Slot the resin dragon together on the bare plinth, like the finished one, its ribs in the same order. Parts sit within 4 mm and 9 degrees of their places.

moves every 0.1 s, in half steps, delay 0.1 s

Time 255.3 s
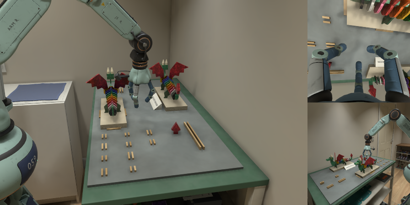C523 R485601489496599511521490597052t500460647i526515647m473516647e427486448

R548512476494492498500t500506500m502499500
R546512474496494499500t500503499i493496498m508496498
R545512476497494498500t500505500i499499500m502499500
R546512474495492496500t500504499i496497498m504497498
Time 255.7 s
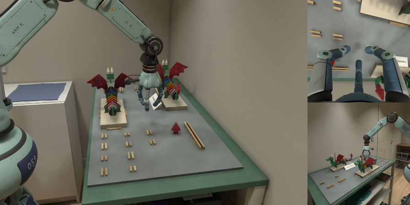C523 R496603483496600508516493599039t500468646i521513646m478513646e433491448

R546512474495492496500t500509498i492495497m508495497
R545512476497492498500t500502500i502501500m498501500
R545512476497492498500
R545512476497492498500
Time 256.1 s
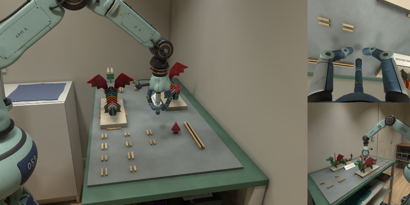C523 R506606478498600505509495599030t500475646i518511645m481511645e439497446

R546512474497492498500
R545512476497494498500
R540512480497494498500m500500501
R534510481497494498500
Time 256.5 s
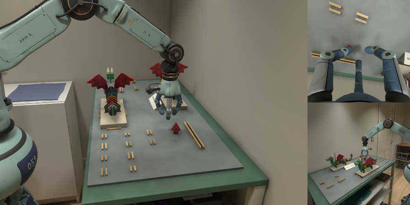C523 R516608472499600503504497600037t500473646i523513646m477513646e444503445

R529508484497496498500
R524506488497496498500
R516504492
R509504494
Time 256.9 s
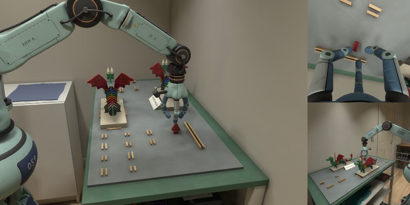C523 R522610469500600500500500600037t500473646i523513646m477513647e448508445

R505502496
hold
hold
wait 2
R500512500500498500500
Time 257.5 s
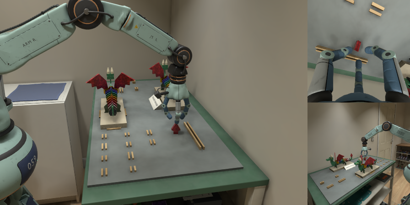C523 R522611469500600500500500600037t500473646i523513646m477513647e449509444

R501524498
R501534498
R500536500
R500534500
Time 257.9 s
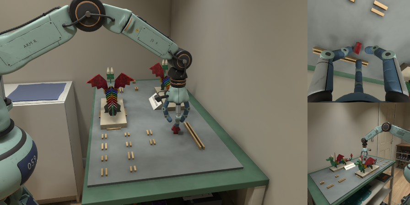C523 R523615468500600500499500600037t500473646i523513646m477513647e450512445

R500524500
R500514500
hold
hold
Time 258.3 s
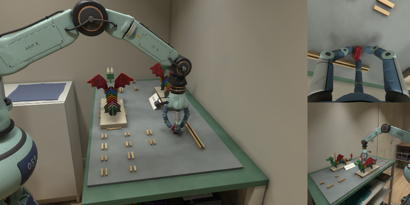C523 R523620468500600500499500600037t500473646i523513646m477513647e451515445

Rt500504501i497498501m505497500
hold
Rt500505500i496498500m505497500
Rt500506500i495497500m505497500
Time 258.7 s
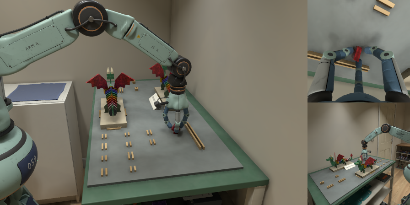C523 R523620468500600500499500600030t500477647i521512647m480511647e451515445

Rt500506500i495497500m505497500
Rt500506500i495497500m505497500
Rt500506500i495497500m505497500
Rt500501499i495497499m501499499
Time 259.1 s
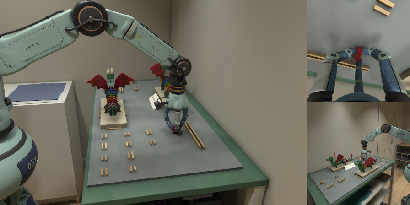C523 R523620468500600500499500600019t500483648i516509647m485509647e451515445

Ri494496499
Ri494496499
Rt500504499i498498499m503498499
Rt500509497i495496496m509495496
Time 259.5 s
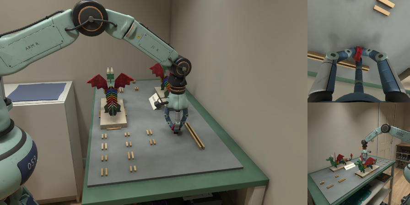C523 R523620468500600500499500600016t500482647i511507647m486508647e451515445

Rt500513494i490493493m513492493
Rt500513494i488491492m512491493
Rt500513494i491491494m508491495
Ri492492494m508492495
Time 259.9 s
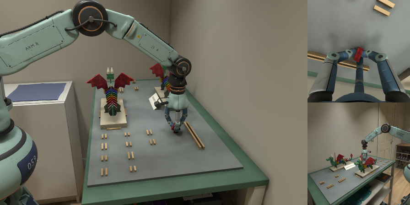C523 R523620468500600500499500600009t500484647i507507645m493507644e451515445

R500498500i492492494
R500492500
R500486500
R500484500
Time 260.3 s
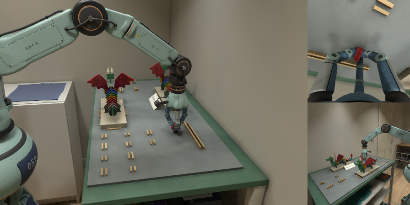C523 R523619468500600500499500600008t500484647i507507645m493507644e451514445

R500486500
R500492500
hold
hold
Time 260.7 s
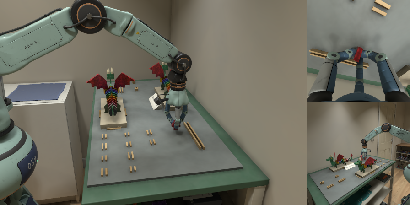C523 R522617468500600500499500600008t500484647i507507645m493507644e450513445

R494488501500494500500
R487478501500488500500
R479468502498478499500
R470462503497470500500
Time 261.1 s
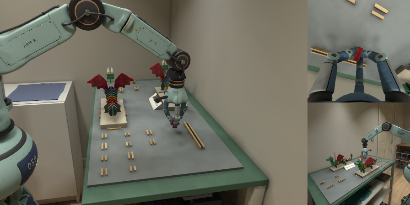C523 R521614468500600500493500600008t500484647i507507645m493507644e449510445

R465456504499466502500
R463456503499464502500
R465458504498462499500
R464458505498462499500
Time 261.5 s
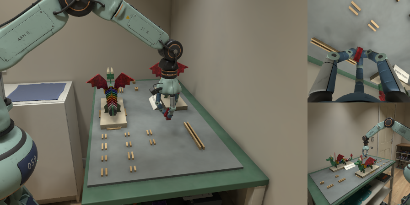C523 R513605469500600499467501594008t500484647i507507645m493507644e443501444

R460460503499464502500
R459464502499464502500
R458470504500462500500
R456474505498462499500
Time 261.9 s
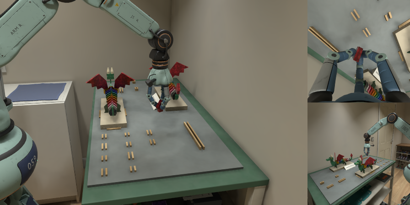C523 R505596470501600499442502582008t500484647i507507645m493507644e435491443

R454480506497464500500
R450484503499464502500
R448490504500464500500
R446494505500464500500
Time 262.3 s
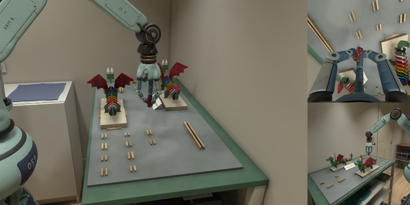C523 R494592471502600498422503562008t500484647i507507645m493507644e427484442

R444496506498464499500
R444498506498462499500
R444500506500462500500
R444502506500464500500
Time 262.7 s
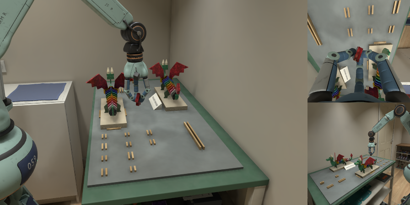C523 R482592472504600498408504538008t500484647i507507645m493507644e419478441

R444500506500464500500
R444500506500464500500
R444500506500464500500
R445500504500464500500m507491494
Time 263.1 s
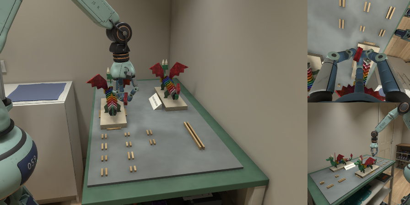C523 R470592473505600500401505511008t500484647i507507645m493507644e411473440

R446500505500466500500
R452500504500468500500
R463500503500476500500
R477498501500486500500t500512494m507492494
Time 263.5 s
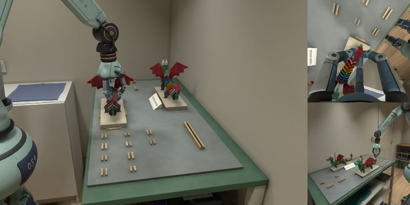C523 R459592474505600501401505486008t500484647i507507644m493507644e405470438

R489500502
R497500500499498502500
hold
R500500500500500500500
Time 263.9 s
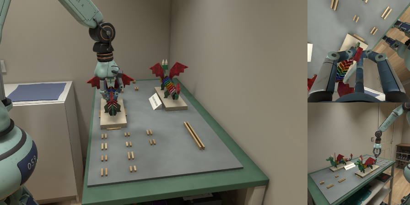C523 R456592475505600501402505482008t500484647i507507644m493507644e403469438

hold
R500500500
hold
hold
R501506498500500497500
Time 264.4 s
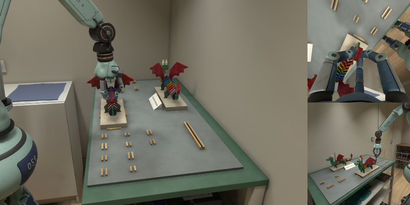C523 R456592475505600501402505482008t500484647i507507644m493507644e403469438

R501512498499500494500
R501514498499500494500
R501514498
R503512500
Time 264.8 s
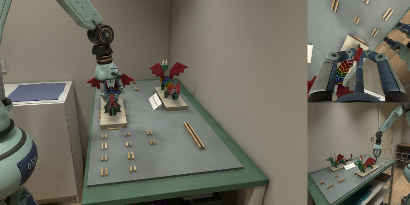C523 R457594474508600500402508482008t500484647i507507644m493507644e403469438

R500508500
R500506500
R500506500
hold
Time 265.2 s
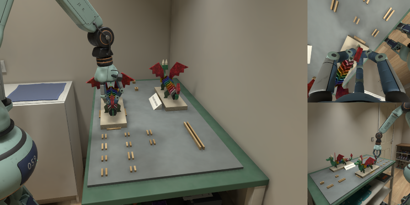C523 R457596474508600500402508482008t500484647i507507644m493507644e404470439

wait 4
Rt500510495i494493495m505494496
Rt500503498i502498499m497498500
Rt500494499i512503501m488503502
Rt500492500i515505503m485505503
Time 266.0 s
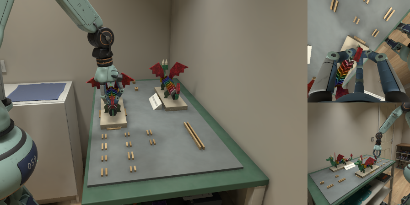C523 R457596474508600500402508482009t500483647i507507644m493507644e405470439

Rt500492500i515506503m485506503
Ri508504502m492504502
Rt500499500i503501500m498501500
hold
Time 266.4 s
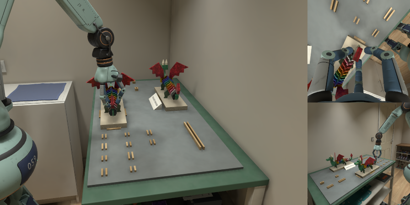C523 R457596474508600500402508482035t500475646i522513647m478513647e405470439

R500492500i499500500
R500476500
R500458500
R498446499
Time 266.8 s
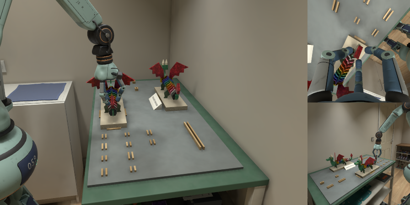C523 R457593474508600500402508482035t500475646i522513647m478513646e403469438

R500446500
R500456500498500499500
R500474500
hold
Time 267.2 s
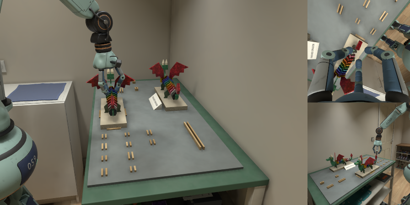C523 R457582474509600500402509482034t500475646i522513647m478513646e397466434

hold
R500500500
hold
Rt500496501i504502501m496502501
Rt500474504i523513504m478513504
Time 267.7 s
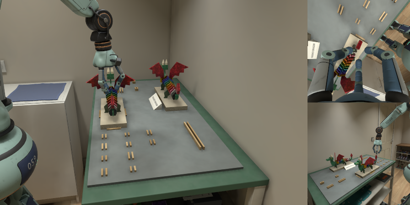C523 R457582474509600500402509482034t500475646i522513647m478513646e396466434

Rt500444498i550528498m451529498
Rt500430485i563536485m438536486
Rt500443478i553530478m447531478
Rt500468481i531518480
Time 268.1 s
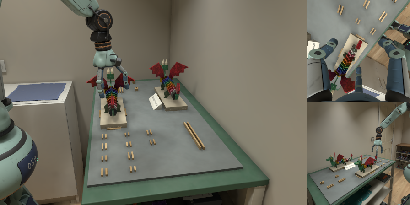C523 R457582474509600500402509482135t500423646i565537648m436537648e396466434

hold
Rt500494494
Rt500493493
Rt500499498m499500499
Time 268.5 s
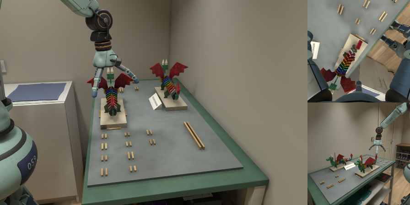C523 R457582474509600500402509482142t500392629i595555629m405555629e396466434

hold
R502500501500504500500t500506504i495497504m505497503
R502502504501512498500t500505504
R504504508501520498500t500505504i495497503m505497503
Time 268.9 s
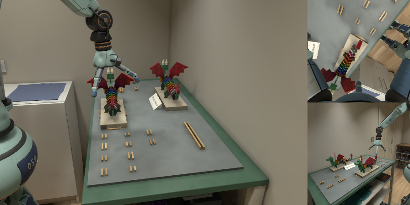C523 R457582474509600500402509483142t500392628i595555629m406554630e396466434

R503504512501528498500t500504504i495497503m503498502
R505504514500534497500t500502501i497499502m503498502
R507506515500536497500t500505504i494496505m508495506
R507506515500538497500t500501501i499500500m501500500
